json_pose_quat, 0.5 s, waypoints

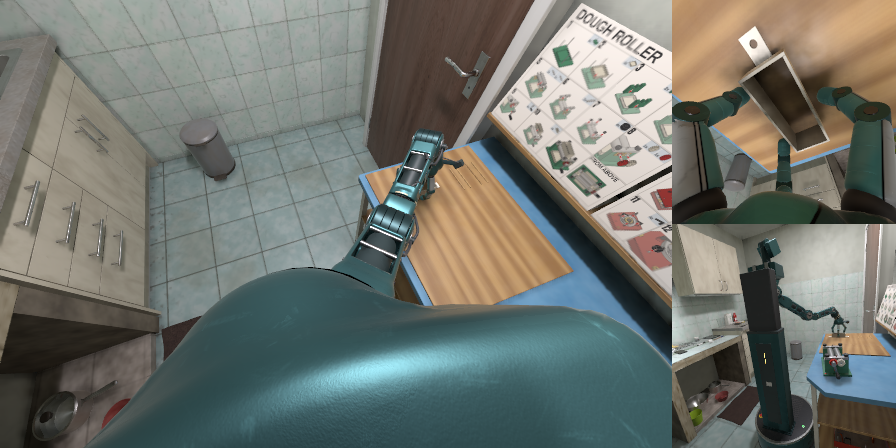R 484 -452 39, 0 0 -100, -48 88 0, 87, tips 0 -52 152, 45 26 152, -45 26 152. Base. Camera 91 -22 712, 45 -16 -88, -34 -94 0
{"arm": {"position": [0.484, -0.452, 0.039], "rotation": [0.001, 0.248, -0.969, 0.000], "gripper": 0.087, "thumb": [0.000, -0.052, 0.152], "index": [0.045, 0.026, 0.152], "middle": [-0.045, 0.026, 0.152]}, "base": [0.000, 0.000, 0.000]}

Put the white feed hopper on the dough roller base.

{"arm": {"position": [0.484, -0.451, 0.039], "gripper": 0.062, "thumb": [0.000, -0.040, 0.152], "index": [0.035, 0.020, 0.152], "middle": [-0.036, 0.020, 0.152]}}
